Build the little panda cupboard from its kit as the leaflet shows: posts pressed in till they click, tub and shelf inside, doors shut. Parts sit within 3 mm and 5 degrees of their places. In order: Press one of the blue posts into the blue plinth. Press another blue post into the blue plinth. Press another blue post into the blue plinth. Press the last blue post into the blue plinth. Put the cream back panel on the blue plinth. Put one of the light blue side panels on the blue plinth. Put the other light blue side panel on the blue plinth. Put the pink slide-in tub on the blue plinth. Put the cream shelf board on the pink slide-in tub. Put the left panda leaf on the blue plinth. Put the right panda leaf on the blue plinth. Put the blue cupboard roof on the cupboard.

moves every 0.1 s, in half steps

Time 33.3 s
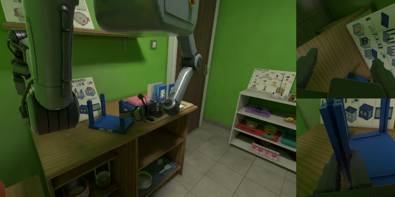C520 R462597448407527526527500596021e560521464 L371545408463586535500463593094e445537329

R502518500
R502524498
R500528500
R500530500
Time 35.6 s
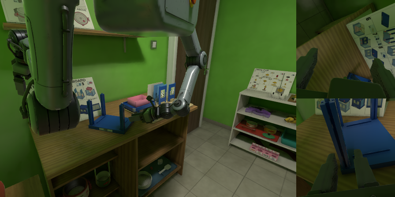C520 R478600447412538529532500595031e566519463 L372545408463586535500463593094e445537329

R571496533481518450500e531430569
R565502543479518448500
R557506549477520448500
R547506553475520450500
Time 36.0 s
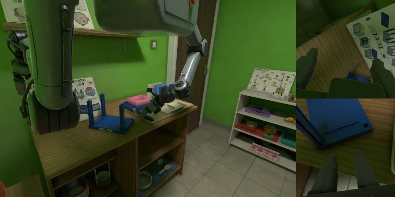C520 R492600457440574530546501589031e571503478 L371545408463586535500463593094e445537329

R535504551475518456500
R529504547477516460500
R523506542477514462500
R519506542479512466500
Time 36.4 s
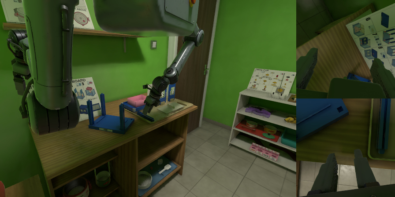C520 R498601467468592521556500583031e567488491 L371545408463586534500463593094e445537329

R517504540479512470500
R515504540477512470500e467476529
R513506544475514468500e460492525
R511506548473516465500e456508519
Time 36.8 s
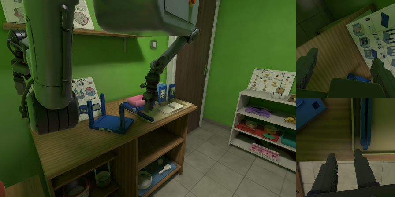C520 R501602477492599506564500577031e561482498 L371545409463586535500463593094e445537329

R511508554469518463500
R509510564463520459500
R501518558467516465500
R493532544478510480500
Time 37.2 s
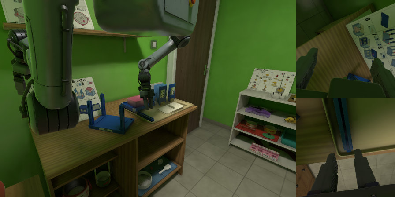C520 R503605490516597483572500569031e549489499 L371545409463586535500463593094e445537329

R494532524488506490500
R498516508
hold
hold
